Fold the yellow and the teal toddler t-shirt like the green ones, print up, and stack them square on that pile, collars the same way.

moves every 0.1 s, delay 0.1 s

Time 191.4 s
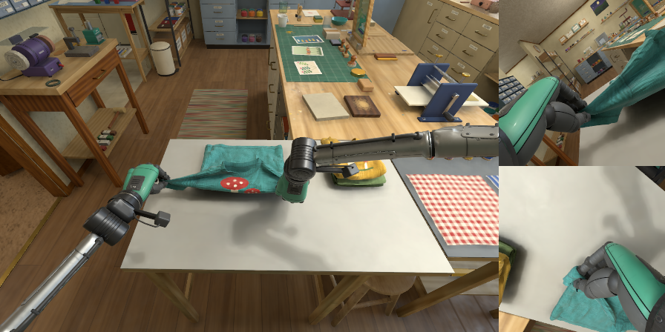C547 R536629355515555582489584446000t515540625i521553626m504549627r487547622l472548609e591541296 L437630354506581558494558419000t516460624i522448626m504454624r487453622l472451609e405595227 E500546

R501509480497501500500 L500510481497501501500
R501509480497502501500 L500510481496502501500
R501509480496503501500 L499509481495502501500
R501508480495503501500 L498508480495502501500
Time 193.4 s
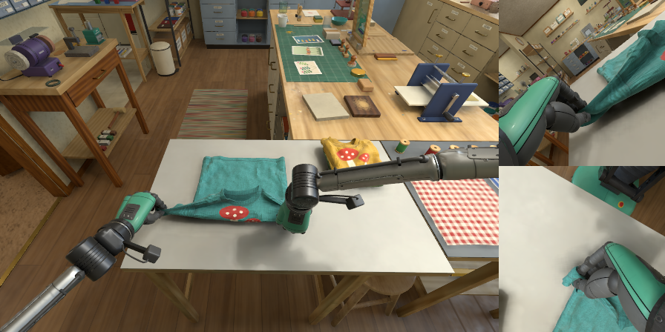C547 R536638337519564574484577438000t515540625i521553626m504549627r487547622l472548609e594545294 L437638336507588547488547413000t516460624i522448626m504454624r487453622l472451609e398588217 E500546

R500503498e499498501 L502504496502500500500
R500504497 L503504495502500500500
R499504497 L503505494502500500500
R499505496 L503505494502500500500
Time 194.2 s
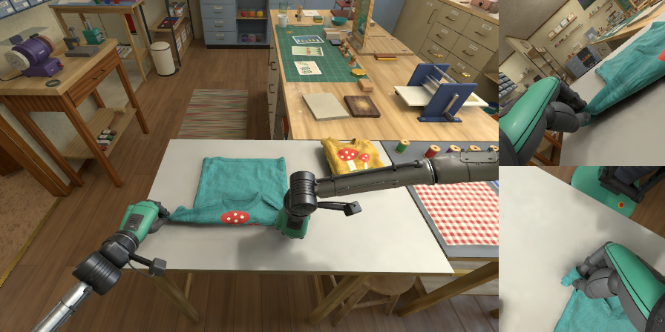C547 R536641335519564574484577438000t515540625i521553626m504549627r487547622l472548609e593546294 L439642332506586551488551415000t516460624i522448626m504454624r487453622l472451609e406592210 E500546

R500502499 L502502497
R500501499 L501501499501500500500
hold
hold
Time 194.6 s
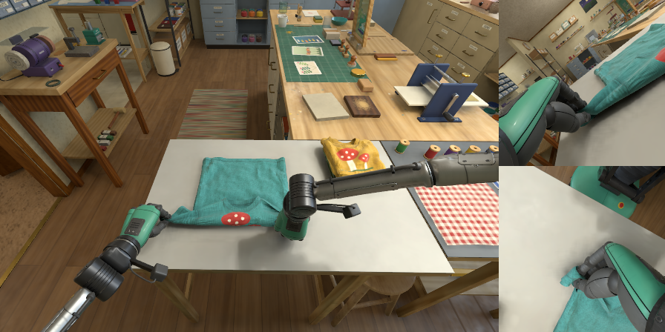C547 R536642334519564574484577438000t515540625i521553626m504549627r487547622l472548609e593546294 L440643331507585552489553416000t516460624i522448626m504454624r487453622l472451609e409593208 E500546

hold
hold
hold
hold
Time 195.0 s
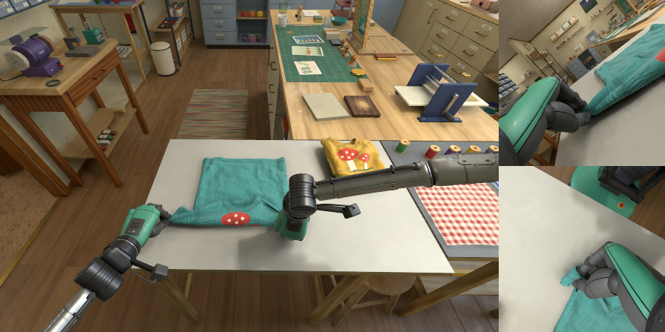C547 R535642334519564574484577438000t515540625i521553626m504549627r487547622l472548609e593546294 L440643331507585553489553416000t516460624i522448626m504454624r487453622l472451609e409593208 E500546

R502499500497501501500m501485491
R502497500494501502500t504532483i498483492m500492494r500505500l499505501
R503496500492500502500t501508495i499501498m500507498r500511500l498514501
R503497500492499502500t500487499i499514499m500521501r499520500l500519500
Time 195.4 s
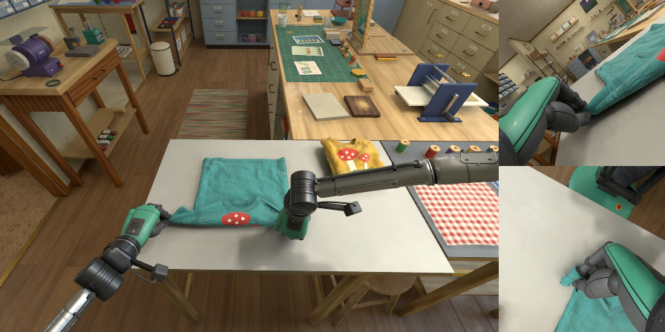C547 R536641334519567571482574435000t515540625i522553626m504549626r487548622l472549610e593546294 L440643331507585553489553416000t516460624i522448626m504454624r487453622l472451609e409593208 E500546

R503497500493500501500t499482500i496516499m501516499r500514500
R502496500494501501500t500479501i497516499m501517499r501509499
R502496500494501502500t500490501i499508500r501506500l501506499
R502497500495501502500t500498501i500502501m500507500
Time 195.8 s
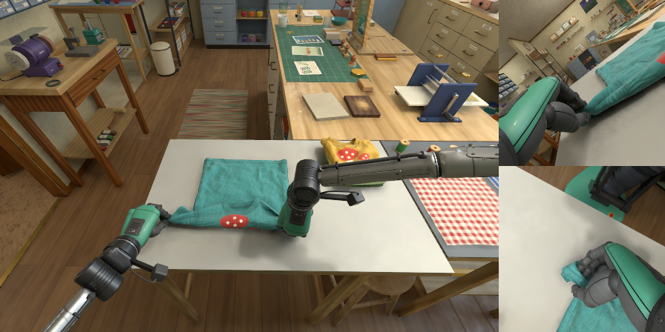C547 R537640334517575564481566428026t515526624i521568625m504567625r487565622l472568610e594545294 L440643331507585553489553416000t516460624i522448626m504454624r487453622l472451609e409593208 E500546

R502498499495501501500m500503500
R502497499495501501500
R503497499495501502500i500499500m500500501
R503497499495501502500m500497501
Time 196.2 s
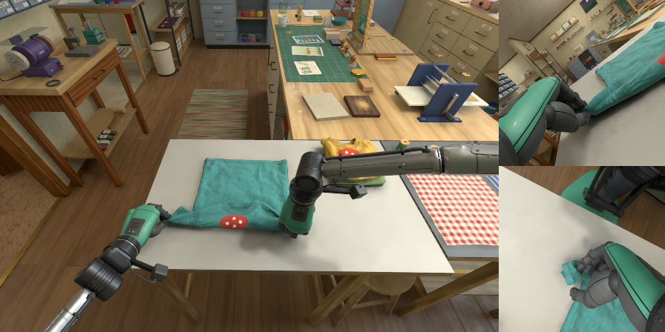C547 R537639333516580558478560423033t515524625i521570626m504573624r488569622l472571609e595545293 L440643331507585553489553416000t516460624i522448626m504454624r487453622l472451609e409593208 E500546

R502498499495500501500m500496501
R502498499495500501500
R502498499495501501500
R503498499495501501500
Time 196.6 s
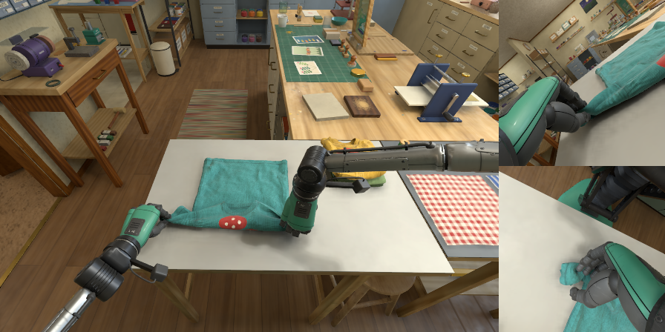C547 R538638332514584552477554419031t515524625i521570626m504570626r488569622l472572609e596545293 L440643331507585553489553416000t516460624i522448626m504454624r487453622l472451609e409593208 E500546

R502498499
R501499499
hold
hold
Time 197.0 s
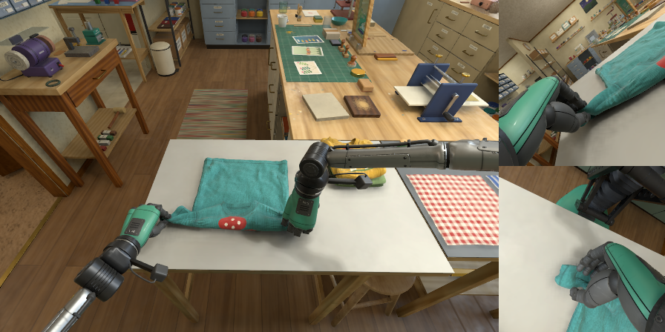C547 R539638332514586548476550417031t515524625i521570626m504570626r488569622l472572609e596545292 L440643331507585553489553416000t516460624i522448626m504454624r487453622l472451609e409593208 E500546

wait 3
R502495499498503501500
R504489497496505502500
R507482496494508502500e509490495
R508477494493510503500
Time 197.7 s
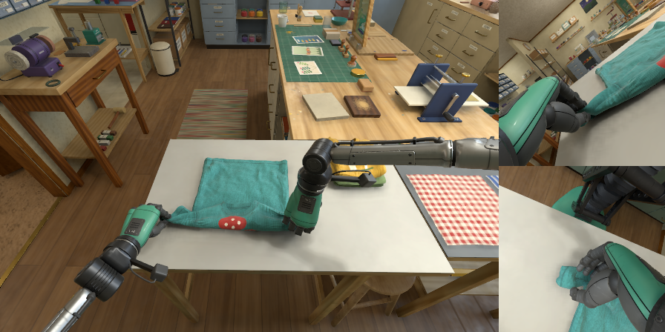C547 R540635331515588545471547417031t515524625i521570626m504570626r488569622l472572609e598544292 L440643331507585553489553416000t516460624i522448626m504454624r487453622l472451609e409593208 E500546

R509476495492512503500
R507479496491513504500
R503485499492515504500
R500490501495516504500
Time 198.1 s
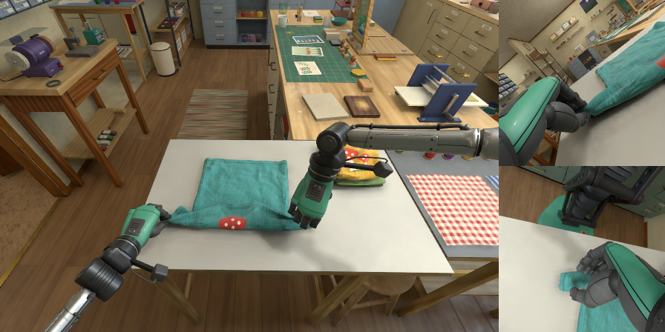C547 R543626329517593531454536418031t515524625i521570626m504570626r488569622l472572609e602541289 L440643331507585553489553416000t516460624i522448626m504454624r487453622l472451609e409593208 E500546

R497493503497516504500
R496494503498517504500
R495494504498517504500
R493494505498517504500e502497499
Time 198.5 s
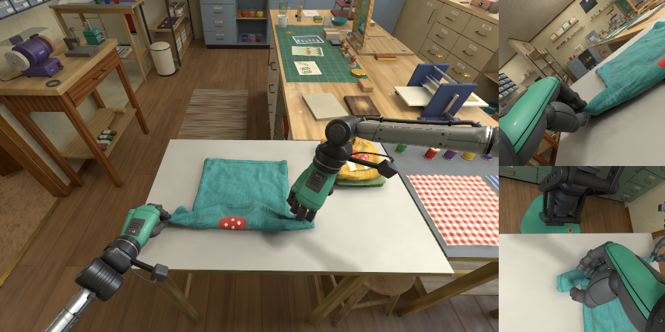C547 R542624329518596523435529430031t515524625i521570626m504570626r488569622l472572609e604541287 L440643331507585553489553416000t516460624i522448626m504454624r487453622l472451609e409593208 E500546

R492495506497516504500
R491495507498516504500
R490495507498517504500
R490496508498517504500
